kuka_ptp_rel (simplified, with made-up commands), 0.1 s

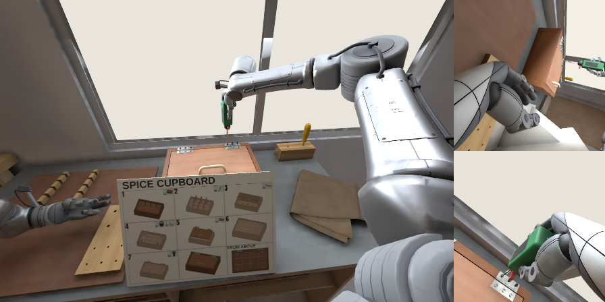R joints 102 67 -107 88 78 -48 63, 799 -366 269, 3 3 -100, 98 -20 3, 36, tips 15 27 133, 25 79 135, 7 80 135, -11 46 60. L joints 39 37 -18 71 124 -84 62, 647 159 136, -46 -82 33, -48 54 69, 24, tips 15 -30 134, 26 -70 135, 6 -70 136, -11 -44 71. Torso joints 678. Base. Head -26 35. Camera 134 -38 594, 73 -36 -58, -44 -90 0

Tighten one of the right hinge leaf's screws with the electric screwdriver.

R: PTP_REL {A1 0.02, A2 0.02, A3 0.00, A4 0.05, A5 -0.03, A6 -0.01, A7 0.04}
R: GRIP(21.2)
L: GRIP(24.2)
